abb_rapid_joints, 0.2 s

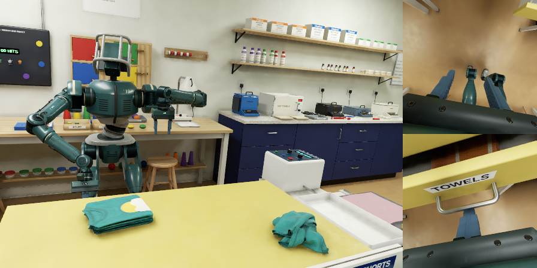R joints 69 32 -104 80 -137 50 -107, 579 -175 708, 50 -1 -87, -1 -100 0, 0. L joints 98 53 -84 116 -80 99 -117, 396 208 1004, 0 0 -100, -2 -100 0, 61. Torso joints 355. Base. Camera 1830 -206 1368, -89 39 -23, 39 92 8
T_ROB_R: MoveAbsJ [69.0,32.0,-103.7,80.1,-137.2,49.6,-107.4], vmax, fine, tool0;
T_ROB_R: g_MoveTo 0.0;
T_ROB_L: MoveAbsJ [98.5,53.2,-84.3,116.4,-80.1,98.8,-116.8], vmax, fine, tool0;
T_ROB_L: g_MoveTo 60.5;
Set_torso [355.4];
Set_base [0.0,0.0,0.0];

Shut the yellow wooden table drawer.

T_ROB_R: MoveAbsJ [69.1,31.2,-103.4,78.2,-136.9,48.7,-108.1], vmax, fine, tool0;
T_ROB_R: g_MoveTo 0.1;
T_ROB_L: MoveAbsJ [98.4,53.1,-84.3,116.3,-80.1,98.8,-116.9], vmax, fine, tool0;
Set_base [0.1,-0.1,0.0];
